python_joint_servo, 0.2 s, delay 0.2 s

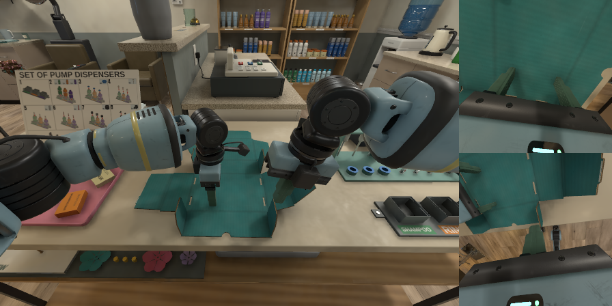R joints 130 38 -85 111 101 -85 75, 470 -105 916, 0 20 -98, -1 -98 -20, 0. L joints 122 15 -92 78 89 -87 -27, 573 47 815, 0 -1 -100, -100 0 0, 80. Torso joints 311. Base. Camera 228 1 1224, 78 0 -62, 0 -100 0
right.servo_j([2.268, 0.658, -1.483, 1.939, 1.767, -1.489, 1.306])
right.gripper.move(0.000)
left.servo_j([2.124, 0.261, -1.597, 1.362, 1.554, -1.527, -0.473])
left.gripper.move(0.080)
torso.move(0.311)
base.move(0.000, 0.000, 0.000)

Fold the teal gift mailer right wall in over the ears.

right.servo_j([2.222, 0.571, -1.618, 2.062, 1.626, -1.534, 1.502])
left.servo_j([2.107, 0.262, -1.611, 1.369, 1.533, -1.503, -0.464])
